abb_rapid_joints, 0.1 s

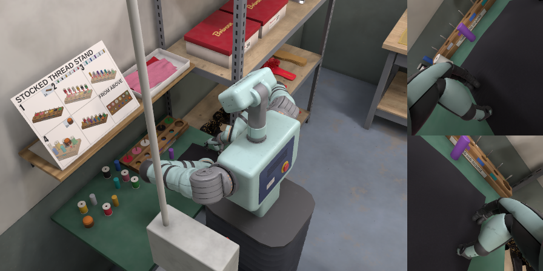R joints 43 61 -85 117 24 -70 116, 378 -222 12, 1 1 -100, 100 0 1, 51, tips 12 6 105, 17 69 106, 3 72 105. L joints 72 15 -109 102 53 -97 155, 343 -15 12, 1 0 -100, -100 0 -1, 41, tips 13 -11 104, 17 -62 105, 3 -68 104. Torso joints 312. Base. Camera -491 890 1544, 45 -54 -71, -78 -62 -2
T_ROB_R: MoveAbsJ [42.5,61.1,-85.3,116.7,24.2,-69.8,116.0], vmax, fine, tool0;
T_ROB_R: g_MoveTo 51.4;
T_ROB_R: Set_thumb [12.1,6.4,104.5];
T_ROB_R: Set_index [17.4,68.7,105.5];
T_ROB_R: Set_middle [3.0,72.0,105.0];
T_ROB_L: MoveAbsJ [71.9,15.3,-109.4,102.2,53.0,-97.2,155.3], vmax, fine, tool0;
T_ROB_L: g_MoveTo 41.0;
T_ROB_L: Set_thumb [12.5,-11.3,104.0];
T_ROB_L: Set_index [17.3,-61.7,104.6];
T_ROB_L: Set_middle [3.2,-68.0,104.5];
Set_torso [311.9];
Set_base [0.0,0.0,0.0];

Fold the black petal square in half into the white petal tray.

T_ROB_R: MoveAbsJ [42.6,60.8,-85.4,116.0,24.3,-69.2,115.7], vmax, fine, tool0;
T_ROB_R: g_MoveTo 19.9;
T_ROB_R: Set_thumb [14.1,29.5,101.5];
T_ROB_R: Set_index [17.4,56.0,103.5];
T_ROB_R: Set_middle [4.0,62.9,104.0];
T_ROB_L: MoveAbsJ [71.6,15.1,-109.7,101.3,52.3,-96.9,155.2], vmax, fine, tool0;
T_ROB_L: g_MoveTo 13.3;
T_ROB_L: Set_thumb [14.6,-33.1,100.0];
T_ROB_L: Set_index [17.1,-53.8,103.1];
T_ROB_L: Set_middle [3.2,-61.1,104.0];
Set_base [0.2,0.0,0.0];
